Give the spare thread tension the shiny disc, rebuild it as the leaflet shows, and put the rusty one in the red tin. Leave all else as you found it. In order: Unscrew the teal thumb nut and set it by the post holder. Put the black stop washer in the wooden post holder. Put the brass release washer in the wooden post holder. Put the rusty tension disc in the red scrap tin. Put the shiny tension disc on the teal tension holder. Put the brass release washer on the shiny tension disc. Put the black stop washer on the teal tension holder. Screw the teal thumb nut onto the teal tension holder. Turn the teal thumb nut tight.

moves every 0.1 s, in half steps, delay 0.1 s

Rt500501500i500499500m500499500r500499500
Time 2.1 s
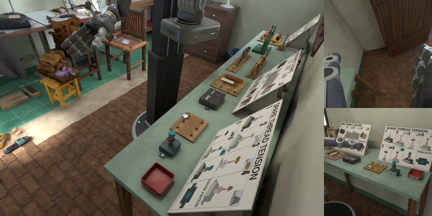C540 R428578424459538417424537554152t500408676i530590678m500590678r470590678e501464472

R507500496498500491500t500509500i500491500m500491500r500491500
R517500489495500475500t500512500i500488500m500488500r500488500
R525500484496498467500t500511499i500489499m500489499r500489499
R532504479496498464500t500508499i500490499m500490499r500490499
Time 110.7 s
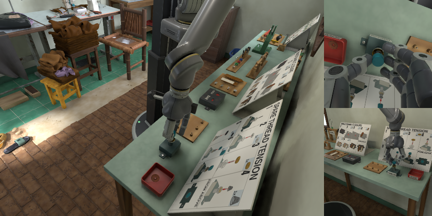C540 R520626364500600500535500594024t500476677i530518677m500523679r470517676e561496431

R500500503500392500500t500496499i500505500
R500498503500390500500m500502500r500503500
R500498500500392500500r500503501
R500500500500394500500i500502501m500499500r500503501e449486504
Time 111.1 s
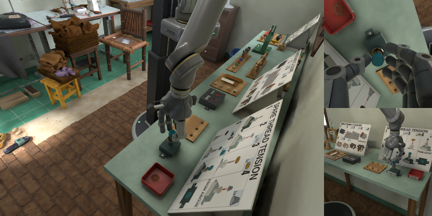C540 R520626365500600500457500590031t500472676i530523677m500527679r470522677e553492432

R502500499502394499500i500502501r500503501
R499498498500392500500
R500498500500392500500
R501500502500394500500i500501500
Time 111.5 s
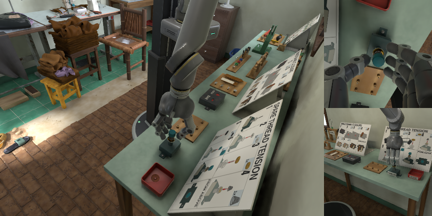C540 R520626364500600500404500529032t500471676i530525678m500526679r470525678e542489433

R500500500502394499500r500501500
R500500500502394499500
R500500500500392500500
R498500501500392500500
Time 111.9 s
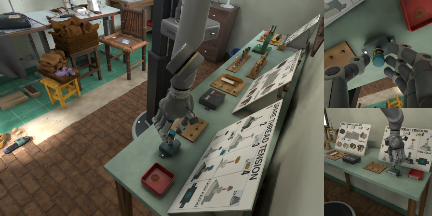C540 R520626364500600500414500449031t500471676i530526678m500526679r470526678e533488434

R498500501502394499500e450502506
R500500500502394499500
R500500500500394500500
R501500502500394500500
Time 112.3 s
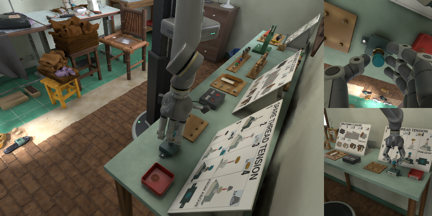C540 R520626365500600500480500402031t500471676i530526678m500526679r470526678e524488435

R501500502502394499500
R499500498502394499500
R499500498500392500500
R500500500500392500500
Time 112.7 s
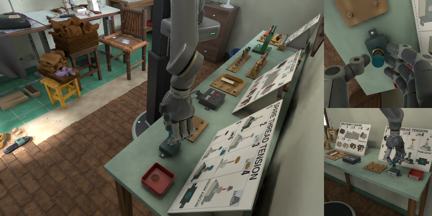C540 R520626365500600500559500419031t500471676i530526678m500526679r470526678e516489437

R501500502500394500500
R500500500500394500500e458514506
R500500500500392500500
R499500498500394500500
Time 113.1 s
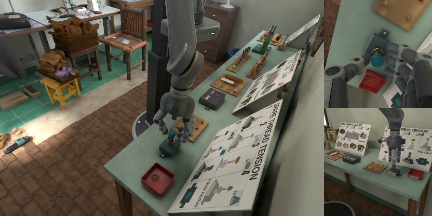C540 R520626365500600500599500489031t500471676i530526678m500526679r470526678e508492438

R500500500502396499500
R500500500500418500500t500505500i500495500m500494499r500496500
R498500501500458500500
R501500502500486500500i500495500m500494499
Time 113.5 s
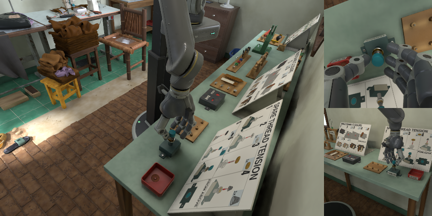C540 R520626364500600500580500560030t500472676i530525678m500525678r470525678e502494439

Rt500501500i500496500m500496500r500496500
Ri500501500m500499500r500501500
Rt500504499i500499500r500500499
Rt500507498i500498499m500497499r500499500
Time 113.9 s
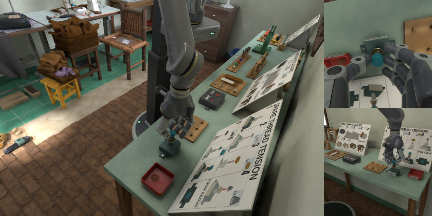C540 R520626365500600500576500565024t500474676i530521678m500521678r470522678e501495439

R500500500500520500500t500508498r500498500
R501500502500562500500r500498500
R501500502500592500500t500508497i500498499m500495498r500498499
R503500500500602500500t500507498m500494499r500498500
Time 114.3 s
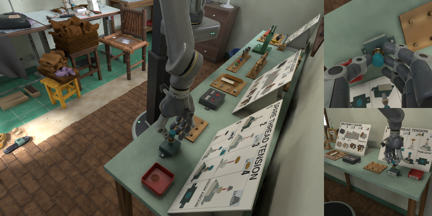C540 R520626364500600500593500538022t500477676i530519677m500522678r470520677e503494439

R503500500500604500500i500498500r500498500
R503500500500606500500m500494498e526490496
R503500500500606500500
R501500502500606500500
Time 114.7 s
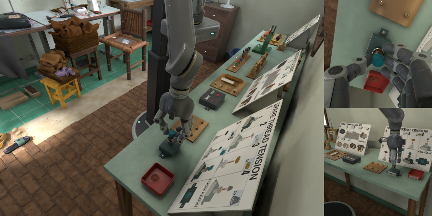C540 R520626364500600500591500459022t500477676i530517677m500522678r470518677e509491438

R503500500500608500500
R503500500500608500500t500507498m500493498
R503500500500606500500
R503500500500606500500
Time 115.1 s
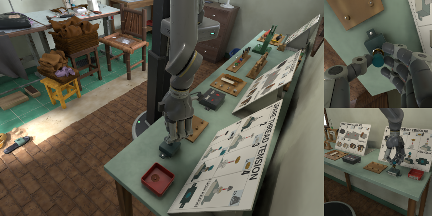C540 R520626365500600500531500405022t500477676i530516677m500522678r470518677e517489436

R502500499500608500500
R502500499500608500500
R502500499500606500500e536498496
R500500500500608500500
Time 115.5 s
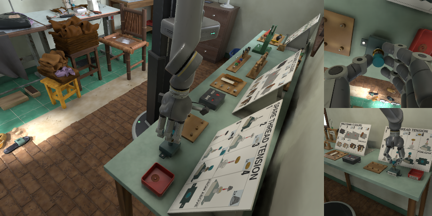C540 R520626365500600500451500413022t500477676i530516677m500522678r470518677e526488435

R500500500501608502500
R500500500501606502500
R500500500500606500500
R500500500500608500500
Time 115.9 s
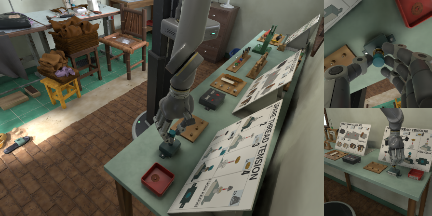C540 R520626364500600500405500467022t500478676i530516677m500522678r470518677e535488434

R500500500500608500500e539506496
R501500502500606500500
R500500503500606500500
R501500502501608502500
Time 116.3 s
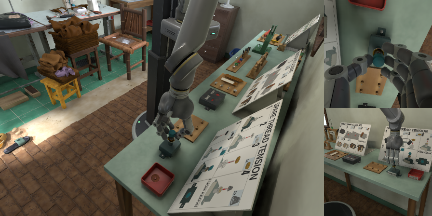C540 R520626364501600500418500557022t500478676i530516677m500523678r470518677e544489433

R501500502501606502500
R500500503500606500500e541514496
R500500503500608500500
R501500502500608500500
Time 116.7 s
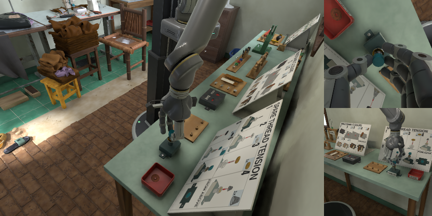C540 R520626364500600500476500597022t500477676i530516677m500522678r470518677e554493431

R503500503501592502500t500504499m500495499
R503500503500554500500t500501500m500499500e520510499
R501500502500504500500t500499500i500501500m500501500r500501500
R500500503500448500500t500498500i500503500m500503500r500503500
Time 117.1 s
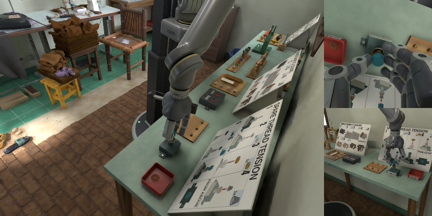C540 R520626364500600500540500592023t500476676i530516677m500522679r470518677e562497431

R501502502500406500500t500497499i500504500m500504499r500504500
R501500502500392500500t500497499i500505500m500504500r500505500
R500498500500392500500t500497499m500502500e451478504
R500498500500394500500t500498500i500504500r500503500
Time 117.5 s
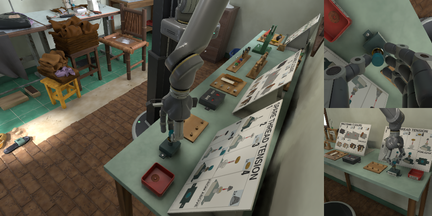C540 R520626365500600500472500596030t500473676i530521677m500526678r470522677e555493431

R499500498500394500500i500504501r500502501
R500500500500392500500r500502501
R500498500500392500500
R501500502500394500500i500501500r500501500
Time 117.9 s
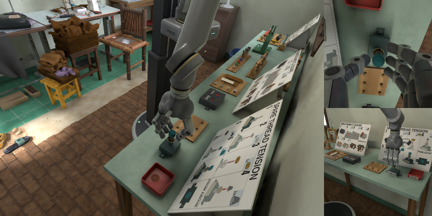C540 R520626364500600500415500553032t500472676i530525678m500526678r470525678e546490432

R500500500502394499500i500501500e447492506
R500500500502394499500
R497500500499394498500
R501500502499392498500
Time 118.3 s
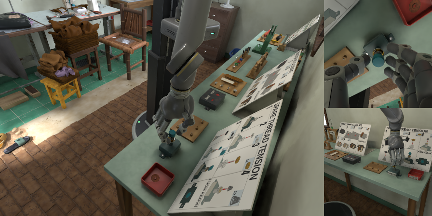C540 R520626364500600500407500464032t500472676i530526678m500526678r470526678e535488433

R501498502500392500500
R500500500500394500500
R499500498502394499500
R500500500502394499500
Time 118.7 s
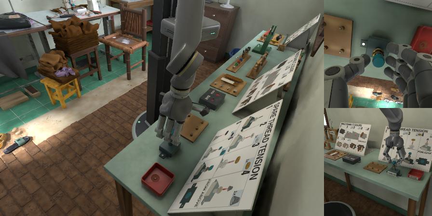C540 R520626365500600500464500407032t500472676i530526678m500526678r470526678e526487435

R500500500500394500500
R498500501500392500500
R498500501500392500500
R500500500500394500500e458510506
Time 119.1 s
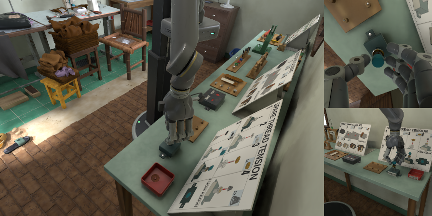C540 R520626365500600500545500411032t500472676i530526678m500526678r470526678e518489436

R500500500500394500500
R500500500500394500500
R500500500500394500500
R500500500500396500500
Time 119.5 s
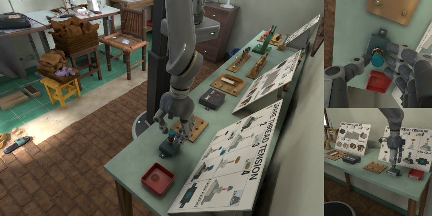C540 R520626365500600500596500473032t500472676i530526678m500527678r470526678e510491437

R500500500500398500500
R500500500500398500500
R500500500500404500500t500504500i500496500m500495500r500496500
R500500500500440500500t500505500r500495500
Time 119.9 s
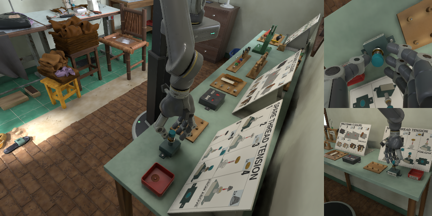C540 R520626364500600500587500549032t500472676i530526678m500526678r470526678e503494439

R501500502500478500500i500496500m500495500
Rt500505500i500496500m500495500r500495500
Rt500501499i500501500m500499499r500500499
Rt500504499i500499500m500498499r500500499
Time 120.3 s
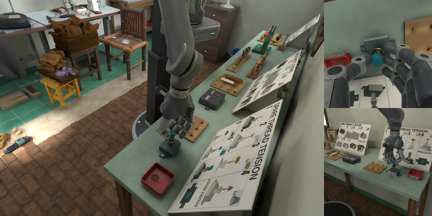C540 R520626365500600500576500565023t500475676i530521678m500522679r470520678e501494439

Rt500507497i500498499m500497498r500499499
R500500500500508500500
R501500502500544500500t500508498m500496499r500497500e504500499
R503500500500582500500t500507498m500495499r500498500
R503500500500600500500t500506498i500499500
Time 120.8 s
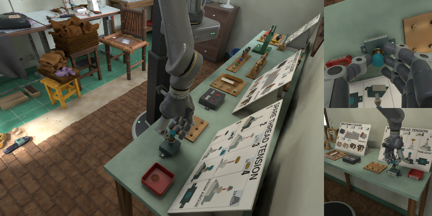C540 R520626364500600500581500559022t500476675i530519677m500522678r470519677e502494439

R503498500500604500500t500506498m500494499
R503498500500604500500
R501500502500606500500
R503500500500608500500t500507498i500499500r500499500
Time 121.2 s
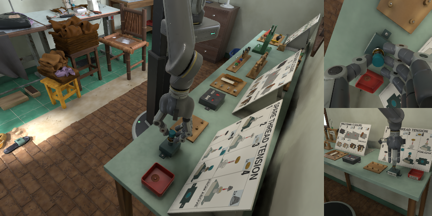C540 R520626364500600500597500477022t500477675i530519677m500522678r470518677e508492438

R503498500500608500500
R503500500500608500500
R503500500500608500500e532492494
R503500500500606500500m500493498
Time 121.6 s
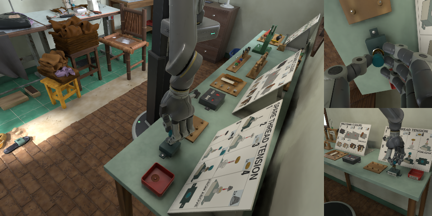C540 R520626365500600500548500412022t500477675i530518677m500522678r470517677e516489436

R502500499500606500500
R502498499500608500500
R502500499500608500500
R502500499500606500500
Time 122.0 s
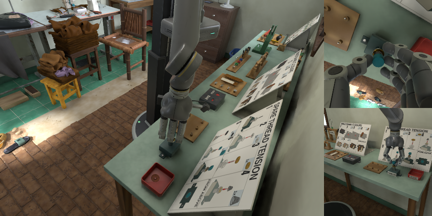C540 R520626365500600500468500405022t500477675i530518677m500522678r470517677e524488435

R502500499501606502500
R500500500501608502500e539502496
R500500500500606500500
R500500500500606500500
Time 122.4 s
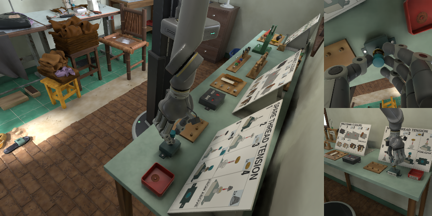C540 R520626364500600500408500460022t500478675i530518677m500522679r470517677e533488434

R500500500500608500500
R501500502500608500500
R501500502500606500500
R500500500501606502500
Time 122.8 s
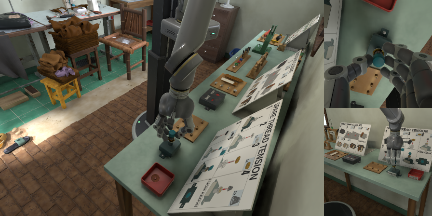C540 R520626364501600500409500541022t500478675i530518677m500523679r470517677e543489433

R501500502501606502500e543512495
R501500502500608500500
R500500503500608500500
R501500502500606500500
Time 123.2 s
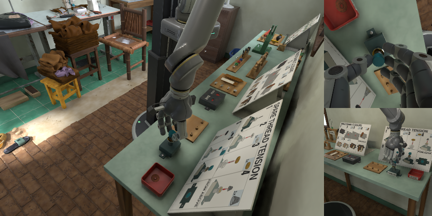C540 R520626364500600500469500595022t500478675i530518677m500522679r470517677e552492431

R501500502500604500500t500505498
R501500502501572502500t500502499m500497499
Rt500499500m500501500
R501500502500468500500t500498500i500502500m500502500r500502500e483488504
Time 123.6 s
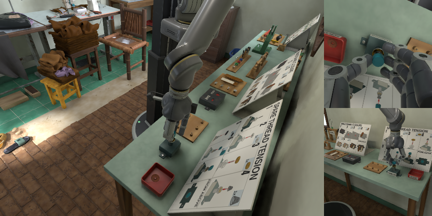C540 R520626364500600500539500592022t500477676i530518677m500522678r470517677e562497430

R501500502500418500500t500497500i500504500m500504500r500504500
R500500503500396500500t500497500i500505500m500504500r500505500
R500498500500392500500
R500500500500392500500i500503501m500501500r500504501
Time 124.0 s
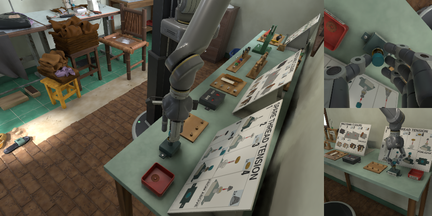C540 R520627365500600500491500600029t500474676i530521677m500526679r470520677e556494431

R500500500499392498500i500503501r500504501
R498500501499394498500i500503501e447482506
R499498498500394500500
R500498500500392500500t500499500
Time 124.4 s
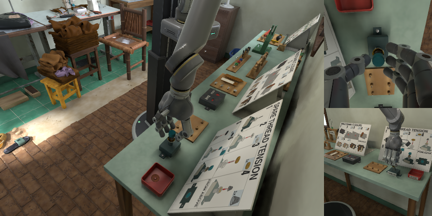C540 R520627365500600500420500560031t500472676i530524678m500527679r470524678e546490432

R500500500500394500500i500501500r500501500
R500500500500394500500
R500498500502392499500
R500498500502392499500e450498506
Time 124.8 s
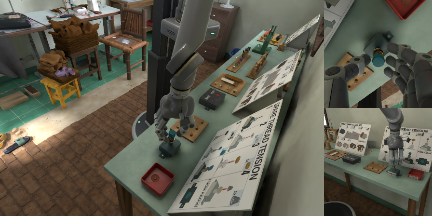C540 R520627364499600500402499482032t500472676i530526678m500527679r470526678e537488433

R500500500500394500500
R498500501500394500500
R501500502502394499500
R500502500502394499500
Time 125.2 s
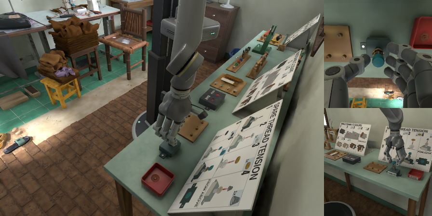C540 R520626364499600500447500415032t500472676i530526678m500527679r470526678e527488435

R500502500500394500500
R500500500500392500500
R501498502500392500500
R500498500500394500500e454510508
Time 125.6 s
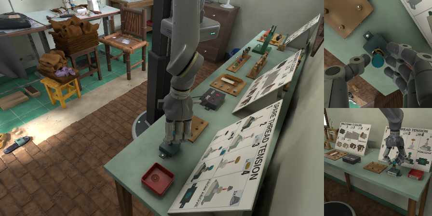C540 R520627365500600500527500404032t500472676i530526678m500527679r470526678e519489436

R500500500502394499500
R497500500502394499500
R500500500500394500500
R501500502500394500500
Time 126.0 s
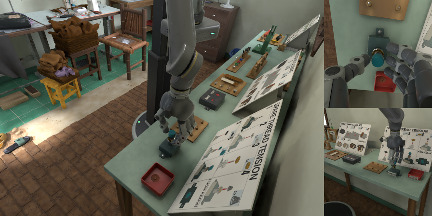C540 R520626365500600500584500446032t500472676i530526678m500527679r470526678e510491437

R501502502500396500500
R500502500500398500500
R500500500500400500500t500501500i500499500m500498499
R502498499500424500500t500505500i500495500m500494499r500496500
